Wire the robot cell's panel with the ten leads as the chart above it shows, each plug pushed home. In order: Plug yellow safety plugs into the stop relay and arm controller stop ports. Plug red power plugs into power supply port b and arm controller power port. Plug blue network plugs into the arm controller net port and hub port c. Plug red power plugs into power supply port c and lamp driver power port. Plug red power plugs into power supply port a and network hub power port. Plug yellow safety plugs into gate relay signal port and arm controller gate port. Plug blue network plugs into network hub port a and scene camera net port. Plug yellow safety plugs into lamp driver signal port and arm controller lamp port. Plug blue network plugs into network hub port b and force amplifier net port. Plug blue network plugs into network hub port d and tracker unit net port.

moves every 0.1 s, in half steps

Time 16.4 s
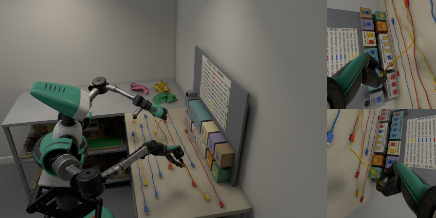C529 R521730523566571476534500594003t516533625i516558626m506545563r490543556l478542551e427691447 L499729633550570551428500570003t515467624i516442625m507455564r490457557l478459551e390687674

R473484549500464500500t501510497i501490497 L493486447500540502500t501485495i502514495
R473492551500464500500t501509497i501492497 L493492445498540501500t502484495i503516494
R473496551502464500500t501510497i501490497 L495496445498540500500
R475500551502464500500t501512497i502488496e510500509 L496502443500540500500e504504499
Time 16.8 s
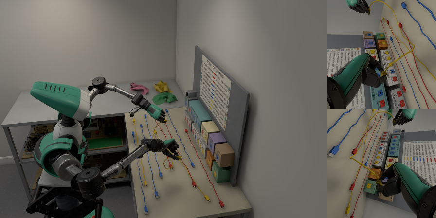C529 R515727534570571494508500600003t516533624i516558626m506545563r490543556l478542551e428692448 L498727621562571535451500587003t515467624i516442626m507455563r490457556l478459551e390687675

R477506552500464500500t501513496i502486495 L498506444500538500500e514498493
R480514555500468500500t502515495i503484494 L502514443500536500500e523500489
R483518558500472500500t501513496i502486495 L507520440500530500500e533498484
R488536557500480502500t501512496i502488496 L508536444500522502500t502486496i502514495e538502481
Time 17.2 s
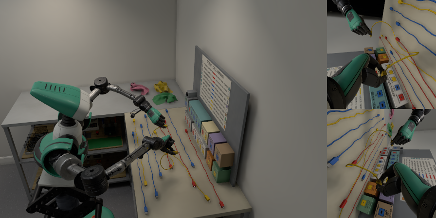C529 R511730546570571510485500599003t516533624i516558626m506545563r490543556l478542551e431692451 L499730608568571518474500597003t515467624i517442626m507455563r490457556l478459551e394686672

R495534552502488500500t501510497i501490497 L513534450500512500500t502488496i501513495e536500480
R497524536t501508498i501492498 L511524466500506500500t501492498i500508497
R498514518i501491497l500500501 L505514481t501493498i500507498
Rm500500501r500499501 Lm500500501
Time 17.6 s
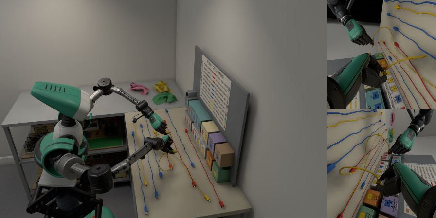C529 R510735554569571514480499598004t516533624i516558626m506545563r490543556l478542551e435693456 L501735600569571514480500598004t515467624i516442626m507455563r490457556l478459551e400687669

R498500501 Lr500500501
hold
hold
hold
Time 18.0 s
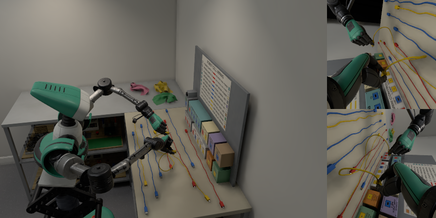C529 R510735554569571514480499598004t516532625i516558626m506545564r490542557l478542552e435693456 L501736600569571514480500598004t515467624i516441626m507455564r490457557l478459551e400687669

B505499502
B512497504
B520495507
B527494509
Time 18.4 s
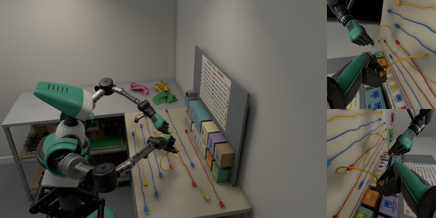C529 R517735556569571516478499598004t516532625i516558626m506545564r490542557l478542552e445693457 L508735602569571515479500598004t515467624i516441626m507455564r490457557l478459551e406687669

B531494510
B532493510
B530493510
B527494509
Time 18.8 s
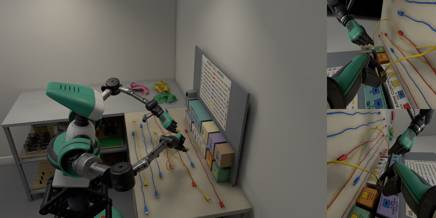C529 R529736560568571517476499597004t516532625i516558626m506545564r490542557l478542552e457693458 L518736605568571517476500597004t515467624i516441626m507455564r490457557l478459551e413687670

B520496507
B511498504
hold
hold
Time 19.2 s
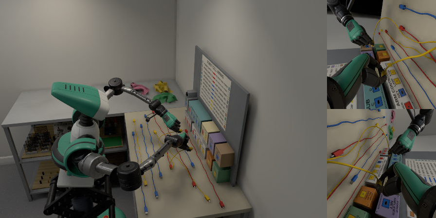C529 R533736562568571518475499597004t516532625i516558626m506545564r490542557l478542552e464693459 L522736607568571518475500597004t515467624i516441626m507455564r490457557l478459551e417687670

hold
hold
hold
hold
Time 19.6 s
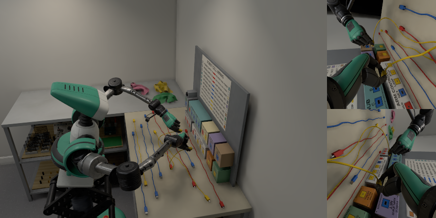C529 R533736561568571518475499597004t516532625i516558626m506545564r490542557l478542552e464693459 L522736607568571518475500597004t515467624i516441626m507455564r490457557l478459551e417687670

hold
hold
R503502499 L503502499
R509508499 L509508497
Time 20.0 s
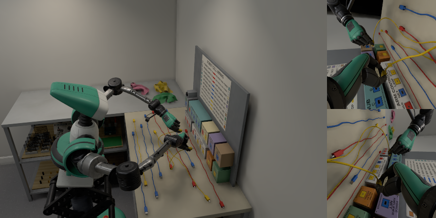C529 R533736561568571518475499597004t516532625i516558626m506545564r490542557l478542552e464693459 L522736607568571518475500597004t515467624i516441626m507455564r490457557l478459551e417687670

R521524498500502500500 L524522489500502500500
R534540498 L539538483
R543562496500504500500 L551560476500504500500
R549576496499506497500 L558576474500504500500i502509497l501500501
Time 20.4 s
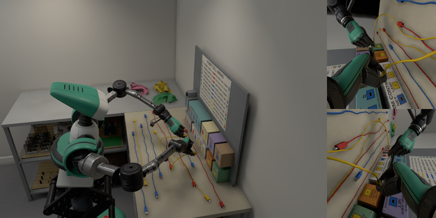C529 R541746561568571516477499597004t516532625i516558626m506545564r490542557l478542552e466697462 L531746603568571516477499597004t515467624i516441626m507455564r490457557l478459551e425689666

R551580499499506497500t501511497e520532529 L561582477500504500500t501491497i502511496l501500500e560540462
R548576500t501512496i502490497e520534531 L559578485499504497500t501489497i502512496m500500499r500500499e554548462
R542560500501504498500t501514496i502488496m500500499r500501499 L553562491499504497500t501487496i502513495l500500499
R535544500t501515495i502486495l501500499 L541544496t501485496i502514495
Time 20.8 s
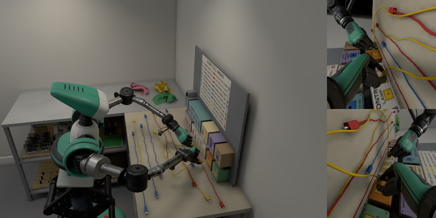C529 R550760561569571514480500598003t515533624i516558626m506545564r490543557l478542552e470704468 L543760599569571514480500598003t515467624i516443626m507455563r490457556l478459551e436699658

R523522501t502516495i503484494 L525524499t502484495i503516494
R510510501500500500500t502514495i503486495 L513510500
R502500501t501509497i501491497 Lt501489497i501511496
Ri500492498 Lt501493498i500507497
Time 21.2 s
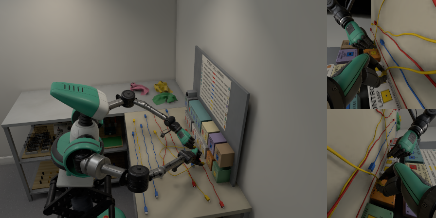C529 R553763561569571514480500598003t515533624i516558626m506545563r490543556l478542551e472708470 L545763599569571514480500598003t515467624i516442626m507455563r490457556l478459551e439703656

Rm500500501l500500501 Ll500500501
Rr500500501 Li501507498m500500501
Rt501508498 Lr500500501
hold
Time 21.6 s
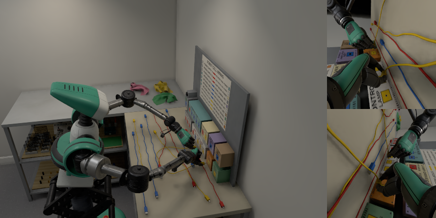C529 R553763561569571514480500598003t515533624i516559627m506545564r490543557l478542552e471708470 L545763599569571514480500598004t515467624i516442626m507455564r490457557l478459552e439703656

R503498503 L506498500
R511498505 L513496500501496498500
R513498506497500501500 L515498500
R513500504 L514498502
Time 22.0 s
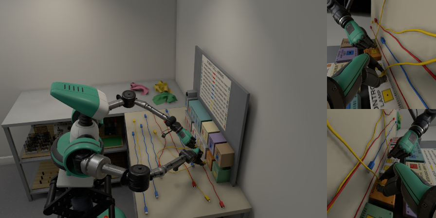C529 R555762562569571513480501598003t515533624i516558627m506545564r490543557l478542552e472708472 L548762599570570515478500598004t515467624i516442626m507455564r490457557l478459552e440703655

R511498504 L511500504
R512500502 L511498504
hold
L502500501
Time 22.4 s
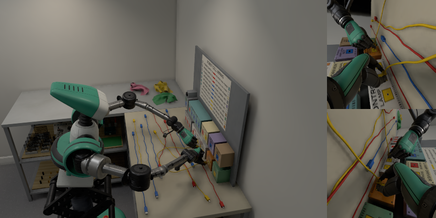C529 R557763562569571513480501598003t515533624i516559627m506545564r490543557l478542552e473709474 L549762600570570515478500598004t515467624i516442626m507455564r490457557l478459552e441705654

L500500500502500501500
R502498501
hold
Rt502510497i502488496r500499500 Lt501492498i501509497m500500501
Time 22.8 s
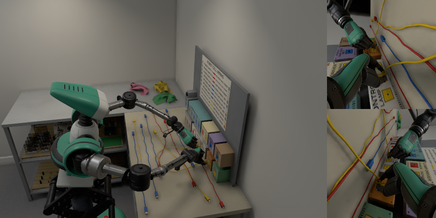C529 R557762562569571513480501598003t515533624i516559627m506545564r490543557l478542552e473709474 L549762600569570516478499598004t515467624i516442626m507455564r490457557l478459552e441705654

R503500499t502517495i503482493m500500501l501499501 L503500503t502487496i503514495
R505500497t504526490i505473488 L505500504t502484495i503517494l501500500
R507502498t503525490i504475489m500500499r499500499l500500499 L507500504500502500500t502483495m500500499r500500499
R508500500t504528488i506472487 L508500502500504500500t502481494i502518493
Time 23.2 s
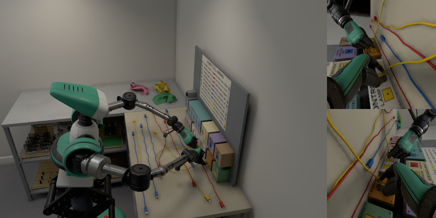C529 R557762562569571513480501598002t516534624i517557626m506545564r490542557l478541552e473710474 L550762600569570515479499598003t516467624i516442626m507455564r490457557l478459552e441706653

R508502500t504531486i505469484r500501499 Lt502478492i503522491l500500499
Rt505534484i506466481r500501499 Lt503475490i505525488
Rt505535483i507464480 L505500504t503472488i505528486
Rm500500499 Lt503469486i503531483
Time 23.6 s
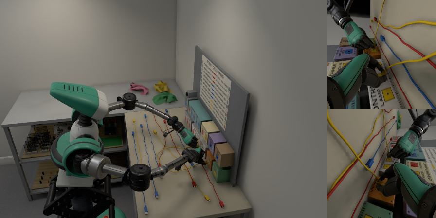C529 R558762562569571513480501598002t516534624i516557626m507545563r490543556l478542551e473710475 L550762600569570514480499598002t515466624i516443626m507455563r490457556l478459551e441707653

Rt505535482i507465480 Lt504465483i506534481m500499499
hold
R509502499 L507500504
R515502498 L515502505
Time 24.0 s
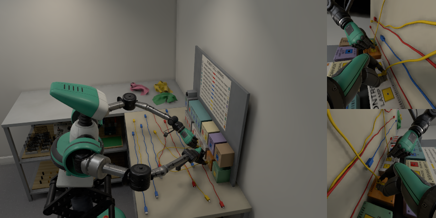C529 R558762562569571514480501598001t516535624i516558626m507545563r490543556l478542551e473710475 L550762600569570514481499598002t515466624i517443626m507454563r490457556l478459551e441707653

R519504500 L520502508
R523504499 L522502509500500500500
R528504498 L526504512
R528506496 L525504514
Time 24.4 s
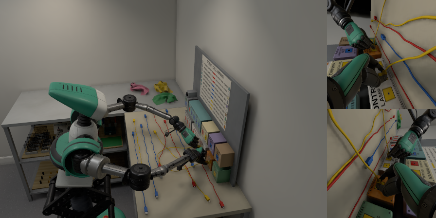C529 R560762563569571514479501598001t517535624i516558626m507545563r490543556l478542551e474712477 L552762601569571514481499598002t517465624i517442626m507454563r490457556l478459551e442710652

R526506496 L525504514
R522502496t503533484i508463479 L520504510
R521504498 L519502508
R520504502 L519504506
